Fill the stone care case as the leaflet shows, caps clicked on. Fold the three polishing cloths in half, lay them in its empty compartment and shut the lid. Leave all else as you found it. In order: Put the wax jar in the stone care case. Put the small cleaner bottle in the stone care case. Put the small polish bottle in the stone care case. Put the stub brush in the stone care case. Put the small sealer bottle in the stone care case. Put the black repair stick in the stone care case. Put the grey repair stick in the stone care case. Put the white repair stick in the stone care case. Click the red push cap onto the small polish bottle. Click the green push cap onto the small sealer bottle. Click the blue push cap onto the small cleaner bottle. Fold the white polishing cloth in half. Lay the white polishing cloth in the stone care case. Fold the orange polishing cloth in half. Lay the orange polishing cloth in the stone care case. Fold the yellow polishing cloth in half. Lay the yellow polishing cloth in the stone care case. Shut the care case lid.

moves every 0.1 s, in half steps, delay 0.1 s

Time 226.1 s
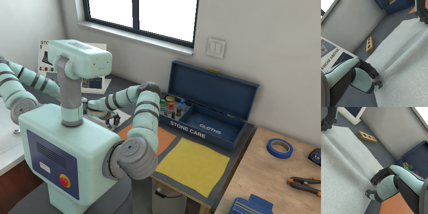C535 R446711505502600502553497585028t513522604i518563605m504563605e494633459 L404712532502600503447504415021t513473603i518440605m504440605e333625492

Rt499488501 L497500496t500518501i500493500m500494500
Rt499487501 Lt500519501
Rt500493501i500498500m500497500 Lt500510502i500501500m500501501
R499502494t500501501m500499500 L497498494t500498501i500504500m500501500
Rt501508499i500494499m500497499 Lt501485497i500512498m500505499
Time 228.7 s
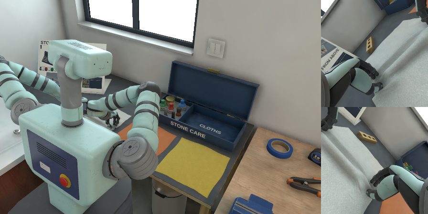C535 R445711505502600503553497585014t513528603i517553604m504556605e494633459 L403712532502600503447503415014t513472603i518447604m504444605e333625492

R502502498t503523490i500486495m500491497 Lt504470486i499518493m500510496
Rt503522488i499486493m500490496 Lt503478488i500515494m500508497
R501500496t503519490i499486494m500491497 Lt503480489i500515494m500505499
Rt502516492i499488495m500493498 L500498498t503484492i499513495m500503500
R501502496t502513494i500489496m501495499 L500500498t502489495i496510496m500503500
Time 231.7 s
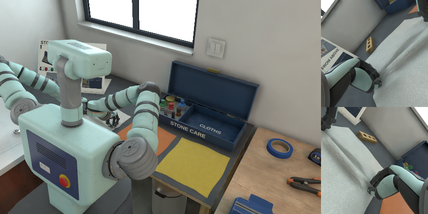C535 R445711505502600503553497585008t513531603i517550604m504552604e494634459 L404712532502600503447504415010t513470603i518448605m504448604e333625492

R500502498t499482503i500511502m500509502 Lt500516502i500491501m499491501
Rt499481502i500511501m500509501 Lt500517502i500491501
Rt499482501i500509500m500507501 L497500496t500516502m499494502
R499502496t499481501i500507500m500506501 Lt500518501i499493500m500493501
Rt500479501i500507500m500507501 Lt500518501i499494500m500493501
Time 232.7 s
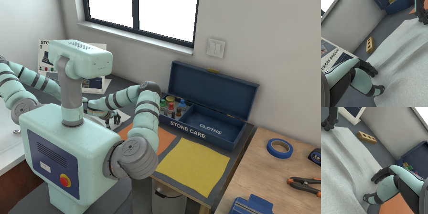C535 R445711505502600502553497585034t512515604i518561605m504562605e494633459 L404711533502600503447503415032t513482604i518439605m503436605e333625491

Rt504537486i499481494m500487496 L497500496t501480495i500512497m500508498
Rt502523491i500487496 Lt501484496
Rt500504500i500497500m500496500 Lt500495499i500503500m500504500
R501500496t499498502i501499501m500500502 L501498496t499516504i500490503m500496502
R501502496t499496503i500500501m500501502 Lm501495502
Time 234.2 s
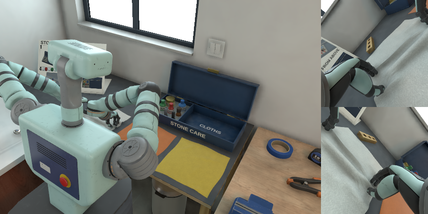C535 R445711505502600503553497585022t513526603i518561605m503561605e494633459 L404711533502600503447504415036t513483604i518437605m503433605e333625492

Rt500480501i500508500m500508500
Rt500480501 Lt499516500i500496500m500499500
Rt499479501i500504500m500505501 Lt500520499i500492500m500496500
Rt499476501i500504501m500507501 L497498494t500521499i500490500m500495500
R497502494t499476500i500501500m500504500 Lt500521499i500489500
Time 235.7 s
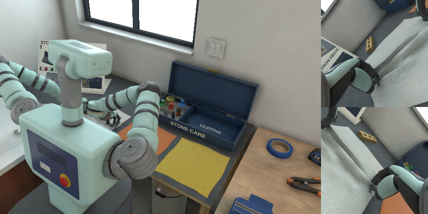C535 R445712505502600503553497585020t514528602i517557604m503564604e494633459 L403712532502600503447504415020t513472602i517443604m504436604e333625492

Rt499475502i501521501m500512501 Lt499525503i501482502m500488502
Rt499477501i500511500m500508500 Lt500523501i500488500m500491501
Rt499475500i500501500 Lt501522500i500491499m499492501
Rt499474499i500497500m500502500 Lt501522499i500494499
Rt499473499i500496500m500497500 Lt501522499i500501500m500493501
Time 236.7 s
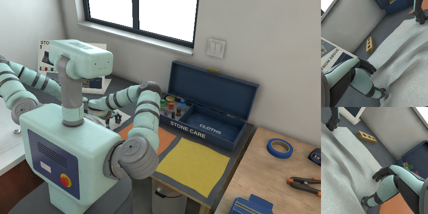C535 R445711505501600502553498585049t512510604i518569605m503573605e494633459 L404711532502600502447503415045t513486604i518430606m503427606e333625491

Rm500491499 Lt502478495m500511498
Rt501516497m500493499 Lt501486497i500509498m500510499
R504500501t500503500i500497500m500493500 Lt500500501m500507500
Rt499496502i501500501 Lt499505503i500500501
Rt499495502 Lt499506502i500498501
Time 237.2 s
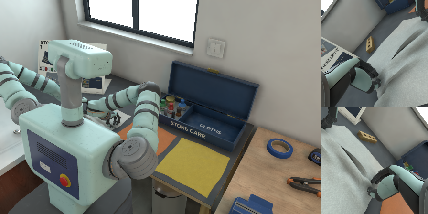C535 R446712505502600503553497585017t514530602i517555604m504563604e494633459 L403712533502600503447503415012t514468602i517446603m503441604e333625492

Lt499505502m500503501
Rt500496501i500501500 Li500498501
Rt500496501 Lt499503501i500498501
Rt499495502i500502501
R499498496 L499498496t500503501
R499494496t499493502i500503501m500500501 L499492496t500505501i501497501m501500500
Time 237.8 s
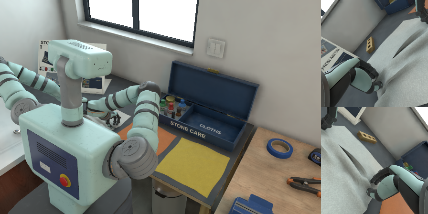C535 R446711505502600503553497585019t513528603i518557605m504561605e494633459 L403711533502600503447504415017t513473603i517444605m503442605e333625491

R499488496t499491501i500503500 L499484496t500506501
R500478498502500500500t500487501i500508500m500505501 L502476500502500500500t500512501i500492501m500493500
R500472500504500499500t500495500i500502500m500499500 L505472503504500497500t500505500i500499500m500498500
R502474502504500497500t500493500i500506500m500504500 L507472505504498497500t500508500i500494500m500494500
R502478502506500497500t500498500i500501500m500500499 L507478505504498497500t500501500i500500499m500499500
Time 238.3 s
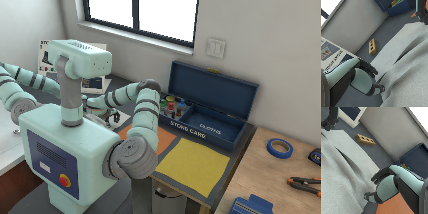C535 R445707505503600504553495585034t513516604i518563605m503563606e494630459 L404706534503600505448506415031t513482604i518439606m504439605e329628489

R502484502t500492500i500507500m500507500 L505484505504500497500t500506500i500494500m500494500
R502488502504500497500t500492500i500507500m500507500 L505488503504500499500t500509500i500491500m500491500
L502492500
hold
hold
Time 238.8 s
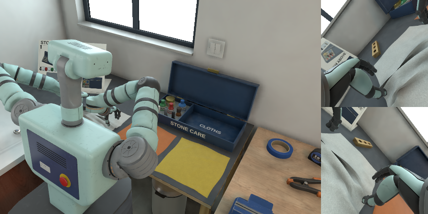C535 R446704506505600507552491585051t512507604i518571605m503571605e493628458 L405704535504600507448508415051t513492605i518429605m504429605e329628489

hold
hold
Re513524504
Re521544507
Re519542505
hold
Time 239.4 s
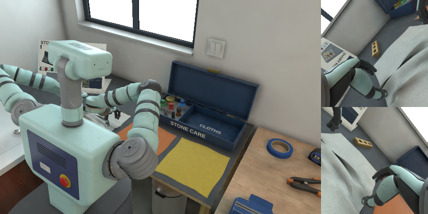C535 R446704506505600507552492585052t512507604i518571605m503571605e497634459 L405704535504600507448508415052t513493605i518428605m504428605e328629488

hold
hold
B498500500
B489500500
R499496496 B477500500
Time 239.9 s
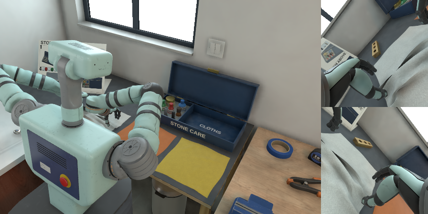C535 R446705506505600507552492585052t512507604i518571605m503571605e496634457 L405704535504600507448508415052t513493605i518428605m504428605e327629486

B470500500
B473500500
B485500500
hold
hold
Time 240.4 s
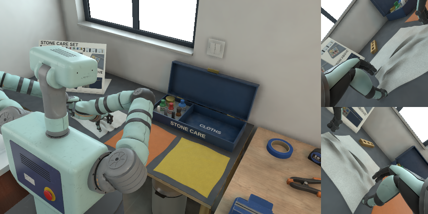C535 R438703494505600508552490585052t512507604i518571605m503571605e490635449 L397703522505600508448509415052t513493605i518428605m504428605e322629478

R510504511498500502500
hold
hold
hold
hold
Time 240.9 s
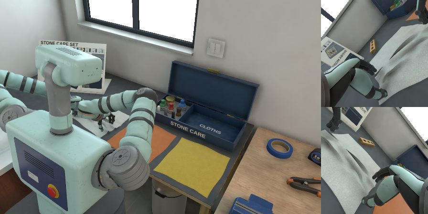C535 R439704496504600507552492585052t512507604i518571605m503571605e490634449 L398704524504600507448508415052t513493605i518428605m504428605e321629478

hold
hold
R498500498502500500500 L502498502502500500500
R494500499504500497500e486494500 L502500502504500497500
R492502501506500497500 L503502506504500497500
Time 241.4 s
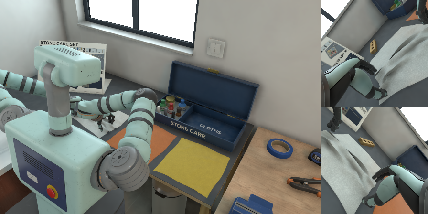C535 R439705496505600508552491585052t512507604i518571605m503571605e489634449 L399705525504600508448509415052t513493605i518428605m504428605e323628479

R490506504506500497500 L506504511506500497500
R492510503504500497500 L508508513506500497500
R494510501504500497500 L505510509504500497500
R496510499 L502510502
R500508498 L502510498
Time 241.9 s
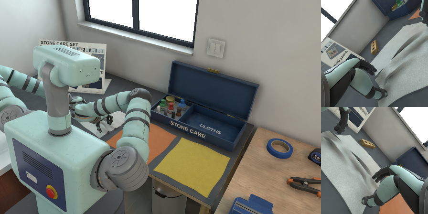C535 R437708498507599511552486584052t512507604i518571605m503571605e485636449 L400708529507599511448513415052t513493605i518428605m504428605e328624482

R501506496 L499506496
R501504496 L500502498
R500500498
hold
hold
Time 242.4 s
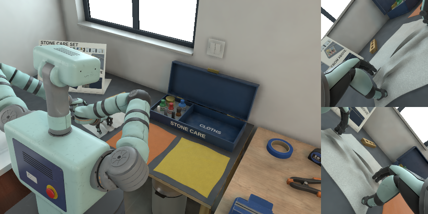C535 R437710498507599512552486584052t512507604i518571605m503571605e485637450 L400710529507599511448513415052t513493605i518428605m504428605e330623484

hold
R501498496
R502500498 L502498498
L502500498
R500500498
R500502498 L499498496
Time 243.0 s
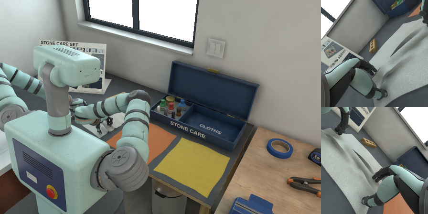C535 R437710498507599512552486584052t512507604i518571605m503571605e484637450 L400710529507599511448513415052t513493605i518428605m504428605e331623484

hold
R502502498t501500500 L500498498
R502502498
R501502496 L499498494
R501502492 L496500486t500501500
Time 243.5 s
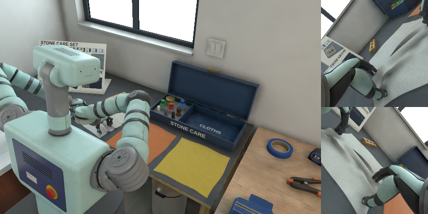C535 R437710498507599511552487584052t512507604i518571605m503571605e485637450 L400710528507599511448513416051t513492604i518428605m504428605e331623484

R498502488t501500501 L493500483
R498502486 L491498479t501505500
R498502486t500497501 L490500477t501507500
R498502486t499494500 L493500479t501508500
R498502486t498491500 L493500479t501510500
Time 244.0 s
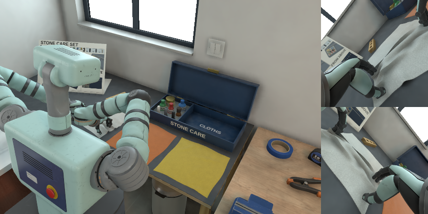C535 R436710495507599512552487584045t515514605i518571605m503571605e484637450 L398711524507599511448513416046t512487604i518428605m504428605e326626481

R498500486t498489500 L490500477t501512501
R498500484t497487500 L490500477t502513501
R498502484t497486499 L490500477t502515500
R498502486t496486499 L490502477t502517500
R498502484t496485499 L490502475t502518499
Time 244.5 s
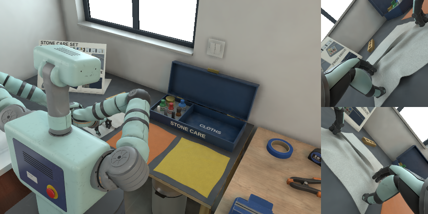C535 R436710493507599512552486584048t514511604i518571605m503571605e484636449 L397710520507599512448514416046t512486604i518428605m504428605e321629478

R498500484t496486499 L488502476t502519499
R498502484t496486499 L488502476t503520499
R498502486 L490500475t502520499
R498502484 L490500477t502520498
R498504486 L491502481t502519498
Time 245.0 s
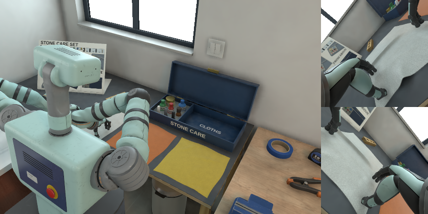C535 R435710490507599512552487584053t513506604i518571605m503571605e484635449 L395710515507599511448513416052t513493605i518428605m504428605e317633473

hold
Lt502515498
hold
L495502493t501513497
hold
Rt497491499 Lt501512498
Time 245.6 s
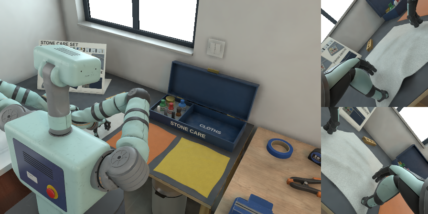C535 R435710490507599511552487584053t513506604i518571605m503571605e484635449 L394710514507599511448513416055t513496604i518428605m504428605e316634472

Rt498491499 Lt501510498
Rt498492499 Lt501508498
Lt501506498
Rt498492499
R501498494t498493499i500501500m500501500 L499494496t499499502i500503500m500502500
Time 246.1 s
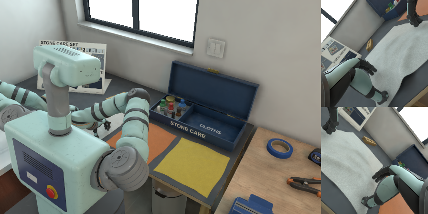C535 R435710490507599511552487584052t512507604i518571605m503571605e484635449 L394711514507599511448513415056t514497602i518428605m504428605e316634472

R501486496 L500482498t499499502i500499500m500499500
R505478503t499495499 L505474505t499495502i500502500m500501500
R512476514500500500500t501502501e506478497 L511474517500502500500t500490501i500504500m500503500e505498507
R520480527496500503500t502505501e512480496 L516480528498502502500t500498500i500498500m500499500e518488522
R526490534494500503500 L522488539496500503500i500497500e536470539
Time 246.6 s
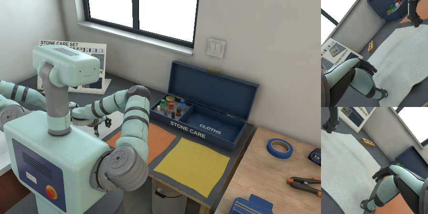C535 R437706493506599510552488584058t512502604i518572605m503572605e486631449 L396706517506599510447512416048t513491605i518431606m504430605e317633473

R528496538494500503500 L525494543494500503500
R528496540496500503500t500502500 L525496543494500503500
R528496538496500503500 L523496543496500503500
R528496536497498505500 L523494541496500503500
R520504527497498505500 L517500532498500502500
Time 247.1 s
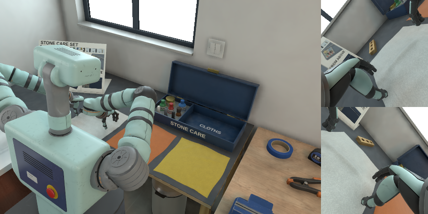C535 R445706505503600505552494585054t513506604i518572605m503572605e491633448 L402706530504600505447506415053t513494605i518428605m504428605e331622484

R513514516 L513512518500500502500
R507518507 L507518507
R502516502 L502514502500500500500
R500508498 L500508498
R499502496
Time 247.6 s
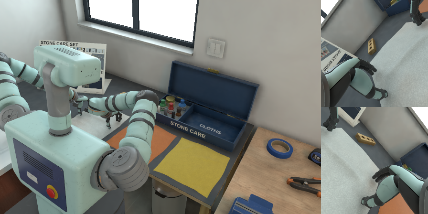C535 R447710508503600504552495585054t513506604i518572605m503572605e492637449 L404710533503600504447505415054t513494605i518428605m504428605e338620488

hold
R502498498
hold
L500498498
R500500498
R499502496 L502498498
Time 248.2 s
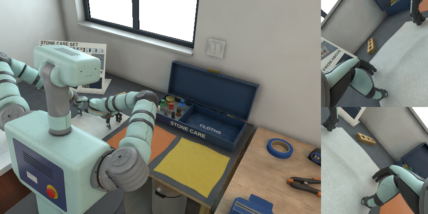C535 R447711508503600504552495585054t513506604i518572605m503572605e492637449 L404710533503600504447505415054t513494605i518428605m504428605e338620489

R501502496 L502500498
R502502498 L499500496
L499500496
hold
hold
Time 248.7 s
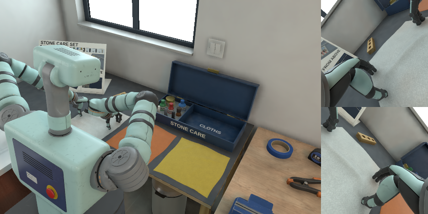C535 R447711508502600504552495585054t513506604i518572605m503572605e492638449 L404711533503600504447505415053t513494605i518428605m504428605e339620489

Rt500500501 L502500500
hold
Rt500505500i500497500m500499500 L500500498t500498500
R502502498t501515499i500491500m500495500 Lt501490500i500506500m500503500
Rt502527495i499483498m500491498 Lt500497500i500502500m500502500
R502500500t500502500i500499500m500499500 Lt500491500i500504500m500503500
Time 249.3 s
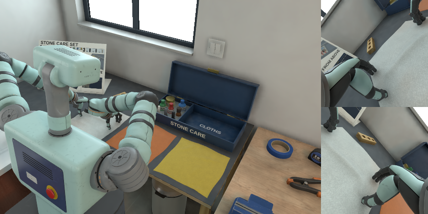C535 R446711507502600504552496585046t513510605i518567605m503570605e492638449 L404711533503600504447505415051t513493604i518430606m504429605e339620489

Rt500494500i500506500 Lt501480498i500510499m500507499
R502498500 Lt500498500i500499500m500501500
Rt499487501 L500498500t500498500i500497500
Rt499488500
R499500496t499488500 L500498498t500501500
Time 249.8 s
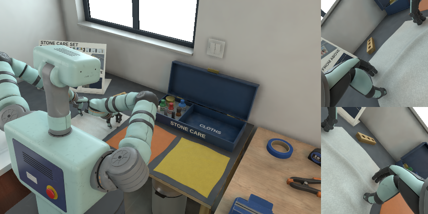C535 R447711508502600504552495585043t513514604i518569605m503570605e492638449 L404711533503600504447505415046t513490604i518431605m504432605e339620489

Rt499488500
Rt499489500
Rt499490500 L499500496
Rt500502500i500498500m500499500 Lt500498500i500501500m500501500
R499502496t501514499i500492500m500496499 Lt501491500i500506500m500503500
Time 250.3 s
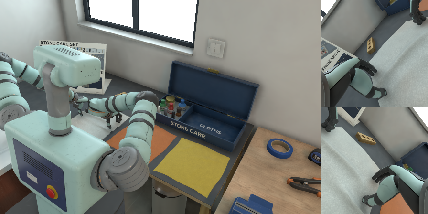C535 R447711508502600504552495585049t512508604i518570605m503570605e492638449 L404711533503600504447505415047t512490604i518430605m504431605e339620489

Rt500502500i500498500m500498500 Lt501497500i500501500m500501500
Rt501508500i500496500m500497500 Lt501490499i500506499m500503499
Rt501500500i500502500m500500501 Lt500501500i500499500m499500500
hold
Rt501504500i500498500m500499500 Lt500498500i500501500m500500501
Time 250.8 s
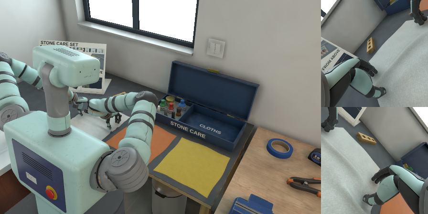C535 R446711507502600504552495585042t512511604i518565605m503567606e492638449 L404711533503600504447505415042t512488604i518435605m503433605e339620489

Rt501514499i500491499m500495499 L500500500t501490499i500506499m500503499
Rt502524496i500485498m500492498 Lt501497500i500502500m500501500
Rt502526494i500485497m500492498 Lt501487499i500506499m500504499
Rt502525492i500485496m500490498 Lt501500500i500500501m500502500
Rt499488503i500509502m500502501 Lt501491500i500504500
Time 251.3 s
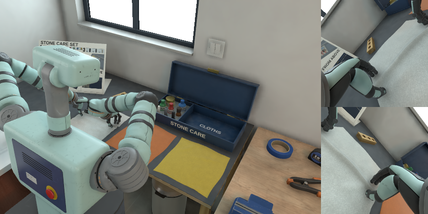C535 R447712507502600504552495585010t514532601i518551603m503559604e491638449 L404711533503600504447505415038t512488604i518439605m503436605e339620489

L502498498500500500500t502477496i499511498m500506499
Rt499478505i500515503 Lt503465490i499520494m500510498
Rt499486502i500506501 L500498498t503467488i499520493m501512497
Rt499487501 Lt502478490i500515494m501511497
Rt499488501 L499494496t501488495i500511496m500508498
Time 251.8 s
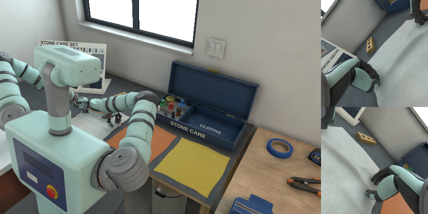C535 R447711508503600504552495585028t513522604i518563606m503562605e492638449 L404711533503600503447504415000t514460598i517454601m504447603e339620489

Rt499488501 Lt499522507i501487504m499491503
Rt500489501 Lt499525507i500484503m499487504
Rt500490501
Li500492501m500494501
Ri500499500
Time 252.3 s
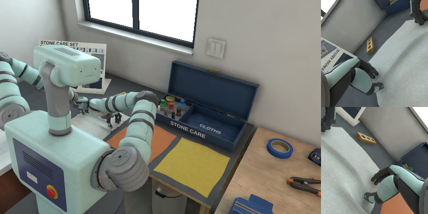C535 R447711508503600504552495585034t513516604i518563606m503562605e492638449 L404711533503600504447505415028t513480604i518439605m503439605e339620489

Lt500504500
Lt500505500
Rt500499500i500498499m500498500 Lt500502500i500502500m500502500
R497502492502500500500t500506500i500494499 L499498496502500500500
R496504490504500497500t501516497i500488497m500495499 L499500494504500497500
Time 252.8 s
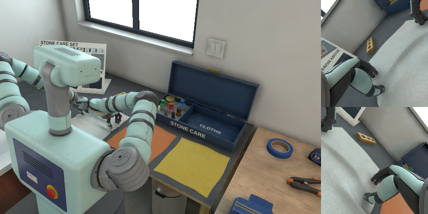C535 R447711508502600505552495585032t512516604i518561605m503561605e491638449 L404711533503600504447505415032t513482604i518438606m503438605e339620489

R496502490t502523494i499484496m500493498 L497500494504500497500t500501501
Rt500498501i500504501m500500501 Lt501502501
R502498500m500503501 L502498500500500500500
Rt499486503 Lt501504501
Rt499489501
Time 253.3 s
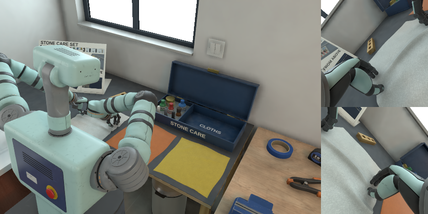C535 R446711507504600506552493585020t513526604i517558605m503559605e491637449 L404711533504600505447506416029t512481604i518439606m503440605e338620489

Rt499490501
Rt499490501
hold
Rt500491501
hold
Rt500492501 Lt502504501
Rt500492501
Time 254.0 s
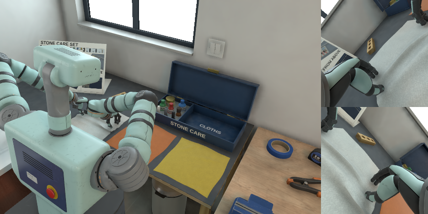C535 R446711507504600506552493585030t513518604i518560606m503560605e491637449 L404711533504600505447506416029t512481605i518439606m503440605e338621489

hold
Lt503504501
hold
hold
Lt503504500
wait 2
R499496496
R499490496t500492501i500501500m500501500
R499486496 Lt503504501
R499486494t500499500i500504500m500504500
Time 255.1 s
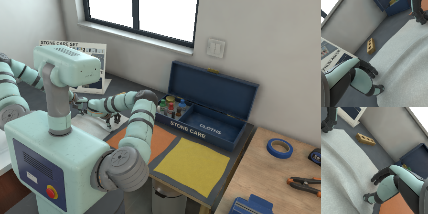C535 R446710507504600506552493585037t513511605i518561606m503561605e491636449 L404711533504600505447506416029t512481604i518439606m503440605e338621489

R497490492498500500500i500505500m500505500
R495494491t500502499i500504500m500504500
R495498493498500502500t500499499i500504500m500504500
R497504494
R501508496
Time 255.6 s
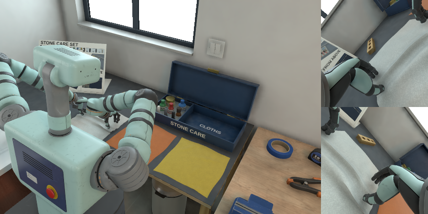C535 R445709505503600504552495585043t513512604i518567606m503567605e491636449 L404711533504600505447506416029t512481604i518439606m503440605e338621489

R501508496
hold
Lt503505501
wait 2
R502498498502500498500 Lt504505501
R500500498506500497500 L499500496504500497500
